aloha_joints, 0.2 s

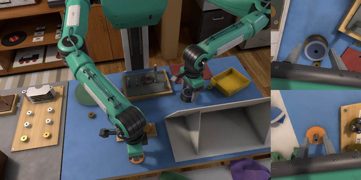R joints 85 5 -91 37 88 -86 -59, 796 -88 36, -1 0 -100, -100 -2 1, 35. L joints 82 42 -91 108 82 -86 -9, 551 176 29, 0 0 -100, -96 -27 0, 70. Torso joints 589. Base. Camera 1145 -76 784, -65 2 -76, 12 99 -7
[1.439, 0.738, -1.585, 1.884, 1.440, -1.501, -0.149, 0.63, 1.491, 0.094, -1.585, 0.653, 1.537, -1.497, -1.033, 0.32, 0.589, 0.000, 0.000, 0.000]

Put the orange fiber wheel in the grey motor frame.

[1.483, 0.739, -1.548, 1.901, 1.493, -1.554, -0.140, 0.31, 1.476, 0.090, -1.585, 0.646, 1.528, -1.483, -1.036, 0.32, 0.590, 0.000, 0.000, 0.000]
